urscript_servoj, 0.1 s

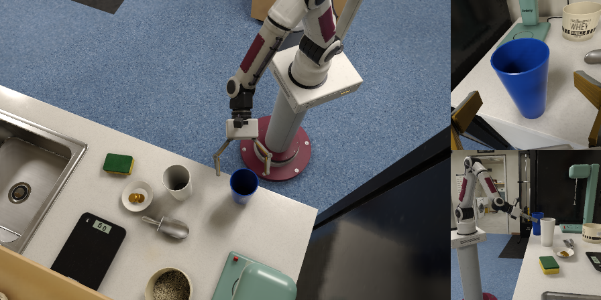R joints 72 21 125 108 48 34, 373 -468 119, 84 -32 -43, -35 -94 3, 144. Camera 632 -640 1064, -35 15 -92, 39 92 0
servoj([1.2639, 0.3726, 2.1828, 1.8853, 0.8321, 0.5879])
rq_move(1)

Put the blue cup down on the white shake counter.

servoj([1.3519, 0.2414, 2.2234, 1.6882, 0.8338, 0.7475])
rq_move(0)
